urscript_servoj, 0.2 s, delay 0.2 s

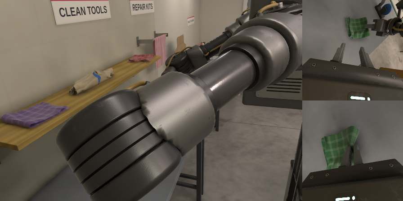R joints 64 -16 -108 58 -69 -46 11, 525 56 54, 48 -14 -87, -39 -92 -7, 8. L joints 75 65 -121 107 -6 7 -95, 473 290 152, 33 -67 -66, -68 -66 33, 41. Torso joints 939. Base. Camera 128 759 637, 38 -84 -38, -92 -38 -8
servoj([1.1219, -0.2858, -1.8913, 1.0173, -1.2128, -0.7944, 0.1840]) # right
rq_move(236) # right
servoj([1.3085, 1.1342, -2.1049, 1.8627, -0.1062, 0.1233, -1.6601]) # left
rq_move(160) # left
set_torso([0.939])
set_base([0.000, 0.000, 0.0000])

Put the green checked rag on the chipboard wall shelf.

servoj([1.2530, -0.2480, -1.8329, 1.2632, -1.4319, -0.7581, 0.4201]) # right
rq_move(243) # right
servoj([1.3048, 1.1332, -2.1056, 1.8597, -0.1026, 0.1242, -1.6623]) # left
set_torso([0.941])
